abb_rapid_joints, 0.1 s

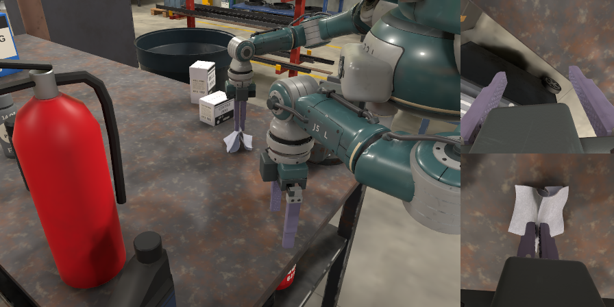R joints 31 64 -40 93 68 -85 -71, 315 -359 940, 0 0 -100, 100 0 0, 5. L joints 71 39 -78 110 76 -94 68, 317 135 1011, 0 0 -100, 0 -100 0, 80. Torso joints 668. Camera 467 591 1440, -11 -84 -53, -99 13 1
T_ROB_R: MoveAbsJ [31.4,64.3,-40.3,92.6,68.0,-85.1,-71.1], vmax, fine, tool0;
T_ROB_R: g_MoveTo 4.5;
T_ROB_L: MoveAbsJ [71.4,39.3,-78.4,109.8,76.4,-94.4,68.5], vmax, fine, tool0;
T_ROB_L: g_MoveTo 80.0;
Set_torso [667.7];

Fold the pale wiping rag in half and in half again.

T_ROB_R: MoveAbsJ [34.4,63.9,-39.0,92.7,68.7,-89.3,-65.4], vmax, fine, tool0;
T_ROB_R: g_MoveTo 5.8;
